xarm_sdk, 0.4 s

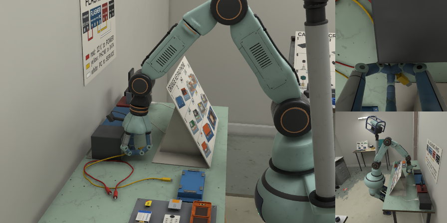R 450 2 825, 11 0 -99, -53 -85 -6, 0, tips 0 -6 132, 6 3 132, -6 3 131. Base. Camera 179 1260 1472, 12 -93 -36, -99 -14 2
arm.set_servo_cartesian([449.5, 1.7, 825.1, -176.3, -5.3, -32.2])
arm.set_gripper_position(0)
arm.move_thumb(0.0, -6.4, 131.8)
arm.move_index(5.8, 3.1, 131.7)
arm.move_middle(-5.6, 2.9, 131.2)
base.move(0.0, 0.0, 0.0)

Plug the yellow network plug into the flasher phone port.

arm.set_servo_cartesian([444.4, 1.4, 837.1, -176.4, -5.2, -32.2])
arm.move_thumb(0.0, 0.1, 127.7)
arm.move_index(-4.2, -2.9, 124.7)
arm.move_middle(1.7, -1.1, 125.3)
